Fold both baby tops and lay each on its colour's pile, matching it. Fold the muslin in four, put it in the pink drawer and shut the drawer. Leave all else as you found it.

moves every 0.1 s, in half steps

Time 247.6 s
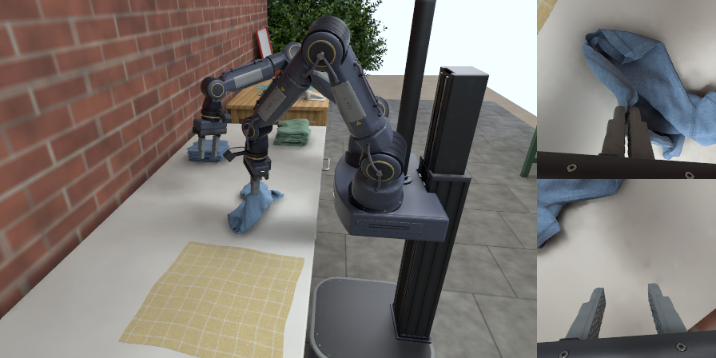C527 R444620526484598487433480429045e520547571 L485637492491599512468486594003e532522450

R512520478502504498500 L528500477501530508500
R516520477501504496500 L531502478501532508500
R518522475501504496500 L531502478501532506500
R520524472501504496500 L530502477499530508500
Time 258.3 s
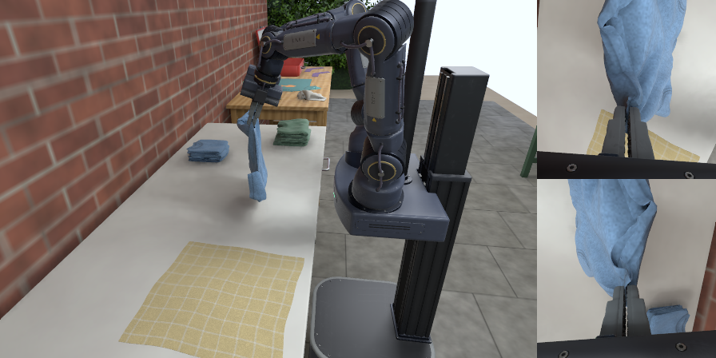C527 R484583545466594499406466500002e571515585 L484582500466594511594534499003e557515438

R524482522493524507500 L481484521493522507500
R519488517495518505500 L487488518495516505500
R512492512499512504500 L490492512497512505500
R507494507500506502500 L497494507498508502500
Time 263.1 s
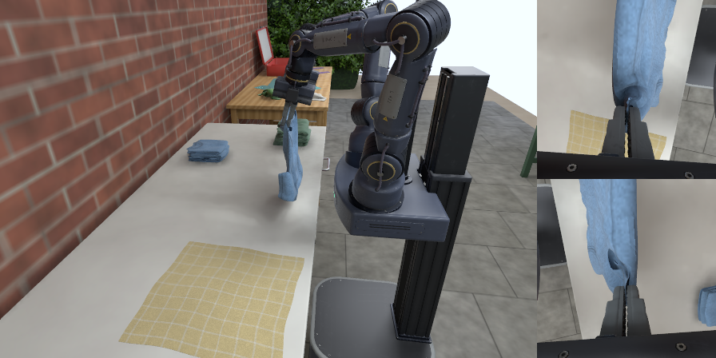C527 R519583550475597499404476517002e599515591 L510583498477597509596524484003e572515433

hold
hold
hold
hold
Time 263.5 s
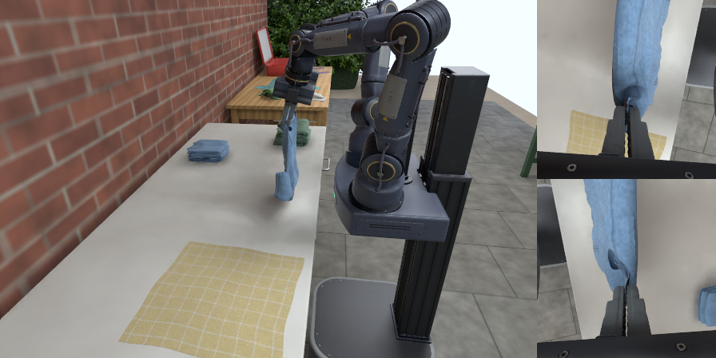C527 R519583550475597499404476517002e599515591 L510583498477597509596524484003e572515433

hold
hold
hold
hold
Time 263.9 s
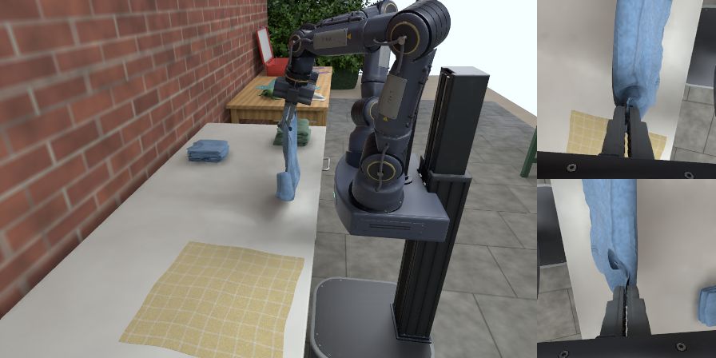C527 R519583550475597499404476517002e599515591 L510583498477597509596524484003e572515433

hold
hold
hold
hold
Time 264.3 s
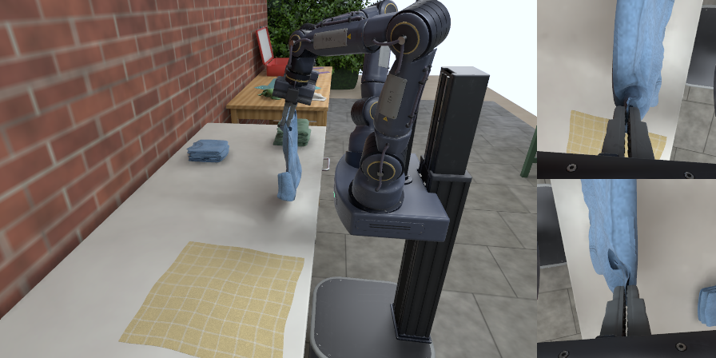C527 R519583550475597499404476517002e599515591 L510583498477597509596524484003e572515433

hold
hold
hold
hold
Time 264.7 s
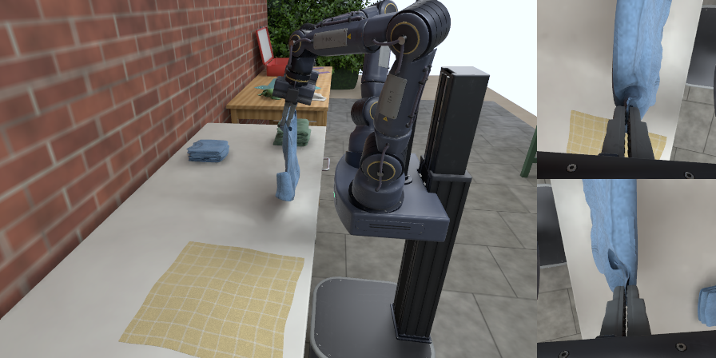C527 R519583550475597499404476517002e599515591 L510583498477597509596524484003e572515433

hold
hold
hold
hold
hold
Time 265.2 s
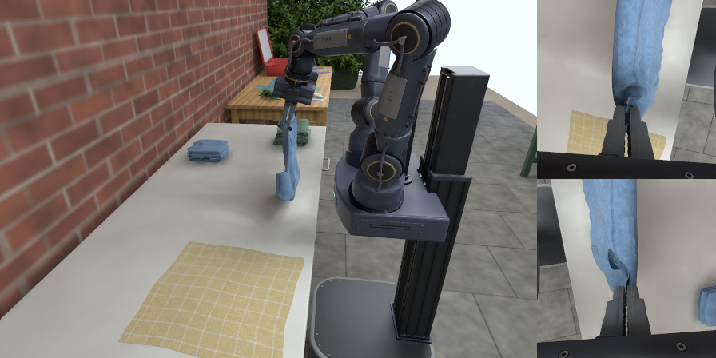C527 R519583550475597499404476517002e599515591 L510583498477597509596524484003e572515433

hold
hold
hold
hold
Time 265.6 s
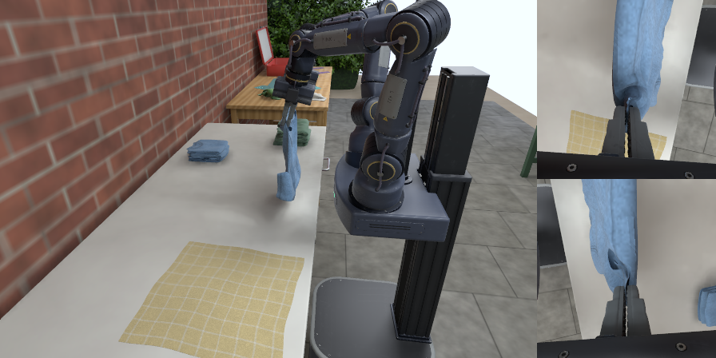C527 R519583550475597499404476517002e599515591 L510583498477597509596524484003e572515433

hold
hold
hold
R502512502 L502512500
R500526502 L502526498
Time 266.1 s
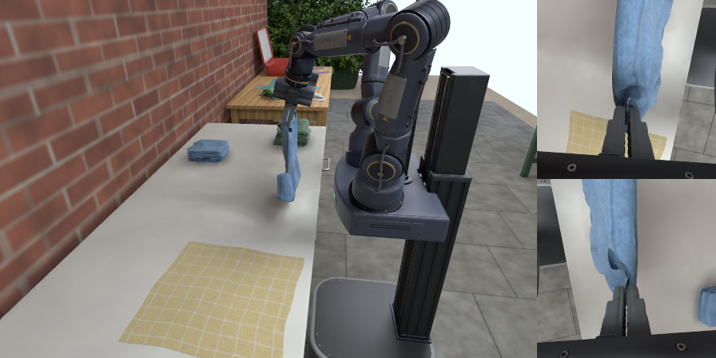C527 R519585550475597499404476517002e599515591 L510585498477597509596524484003e572515433

R498542502500498500500 L498542498498502500500
R496552503 L494552499
R492556503 L492556499
R487552504500500502500 L490552500500500502500
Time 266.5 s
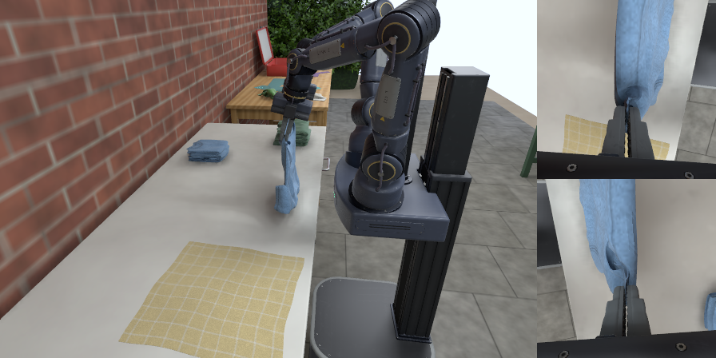C527 R517596551475597499404476516002e596515590 L508596498477597509596524483003e568515434

R480550503503500504500 L482552503501500504500
R476548504501500504500 L474548504
R471546507501500504500 L468546505501502504500
R467542508501500504500 L466542506
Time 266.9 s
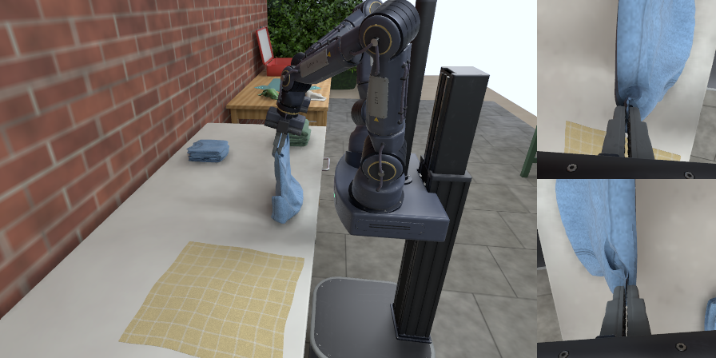C527 R511607552473596499405473516002e587514589 L502607499475596509595527483003e559515437

R463540506501500504500 L465542506501500504500
R463540506501500504500 L463540506501500506500
R463540506501500506500 L463540506501500506500
R465540506 L465540506
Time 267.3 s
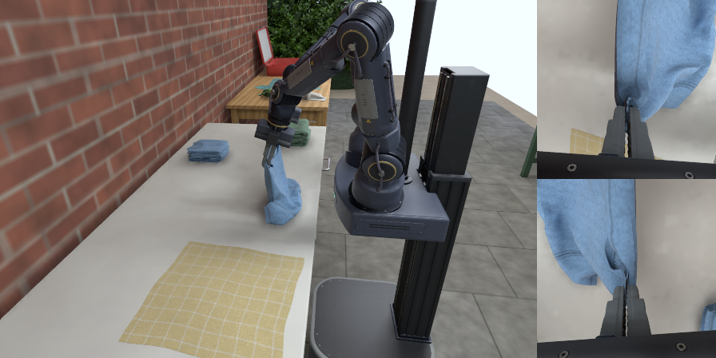C527 R502616553470595500406471515002e576515587 L494616500472595510594529483003e549516441

R465540508501500504500 L465540506501500504500
R463540508501500506500 L462540504501500506500
R461538509501502506500 L461536507501500506500
R461536507501500506500 L461536507501500506500
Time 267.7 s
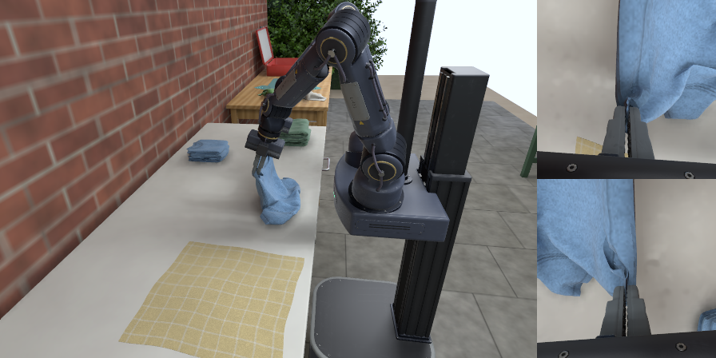C527 R494625555467595500407468516002e565517585 L485625502469594510593532484003e539519445

R461536507501500504500 L461536507
R459536507501500506500 L459536507501500504500e452522516
R459534507 L457534507501500506500
R459534507501500506500 L459534507501500506500
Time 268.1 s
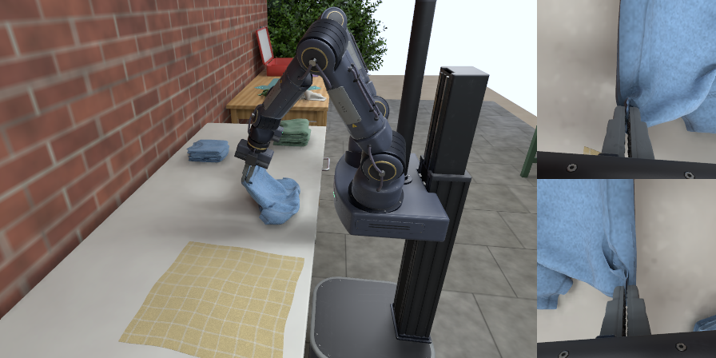C527 R485633556465594501408465515002e554520582 L475633503466593511592535484003e529524449

R457534509 L459534509501500506500
R457532507501500506500 L459534507501500506500
R457532507501500506500 L457532507501500506500
R457532507501500508500 L455532508501500506500
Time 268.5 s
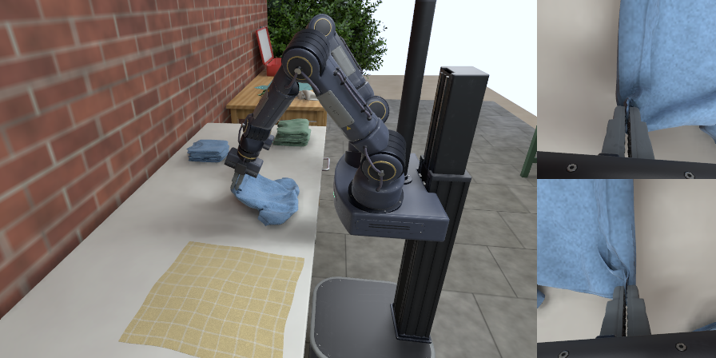C527 R476639558462592501409462515002e544525579 L467639505463592511591538484003e521529454

R455532510 L455532508501500506500
R455530508501500506500 L457530507501502508500
R455530510501500508500 L455530508501502508500
R455528508501500508500 L455528508501500506500
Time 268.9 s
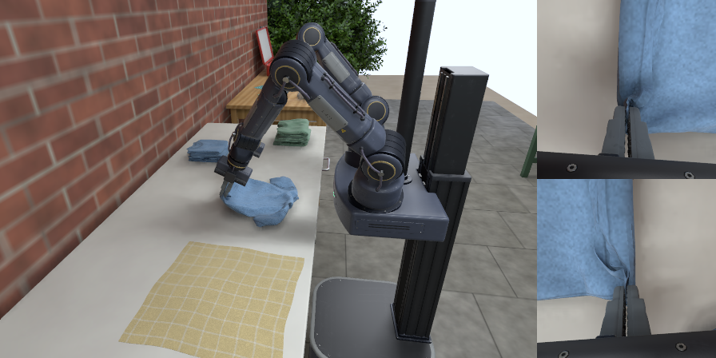C527 R465647560457590502411457514002e535531576 L456647507459590512589543484003e514534459

R453528508501500508500 L453528508501500506500
R451528508501502506500 L453528508501500508500
R451524508501502506500 L453526508501500508500
R453522510501500508500 L451522510501500508500
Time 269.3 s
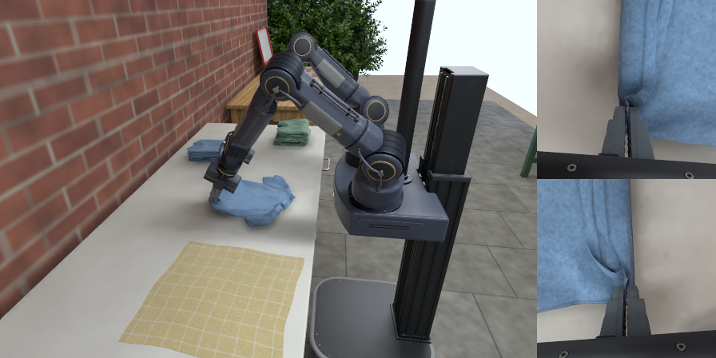C527 R454653561453588503413454515002e528538573 L445654509455588513587547484003e508541464

R451522510501500508500 L449522509501500508500
R449522509501500508500 L449522509501500508500
R455518508501500508500 L455518508501500506500
R461514507501500508500 L461514507501500506500
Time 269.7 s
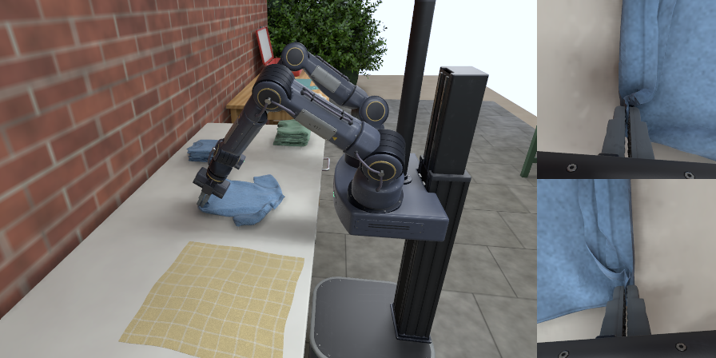C527 R444658563449586503415449514002e522545572 L434658511451586514585551485003e503548467

R470508505 L470508505501500506500
R478506504501500504500 L481506505
R490502504 L490500504
L498500500500500502500
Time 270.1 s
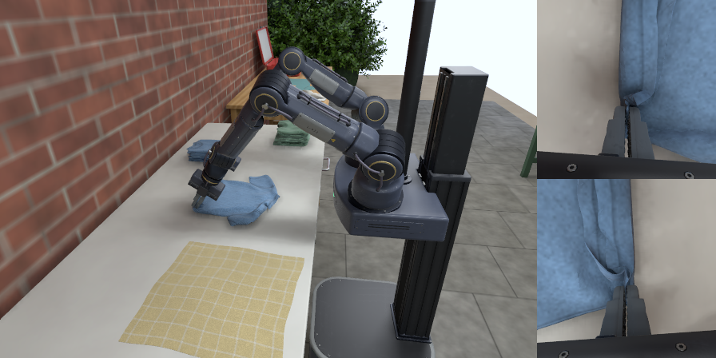C527 R439660564447585504416447514002e519549571 L430660511449585514584552485003e501552468

L502498500
hold
R502498500500500500528 L502498498500500500527
R502500500
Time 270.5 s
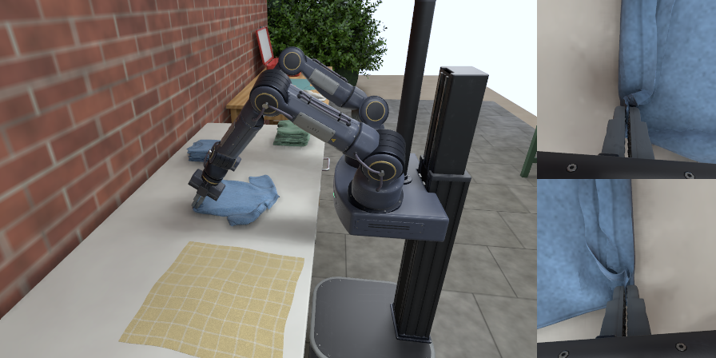C527 R439660564447585504416447514002e519549572 L430660511449585514584553485004e501552468

L502500500
R500500500 L500500502
R498498502 L498498500
R493496505 L491496497
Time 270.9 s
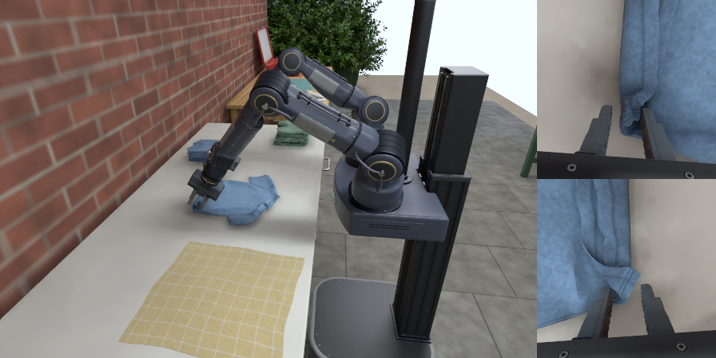C527 R439660564447585504416447514030e519549572 L430660511449585514584553485030e501552468

R487496506 L485496496
R480496512 L477496496
R474498517 L470496493
R472494517 L469496495
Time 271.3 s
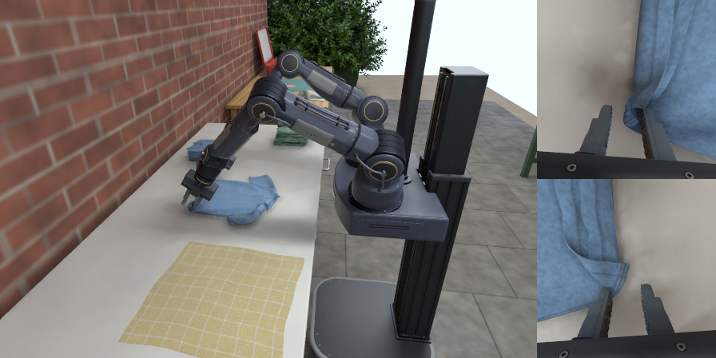C527 R434659567447585504416447514030e518553578 L425659510449585514584553485030e499555465

R472492515 L469494495
R474484513 L471484497
R477476510 L475474498
R489466508500500498500 L487468496500500498500
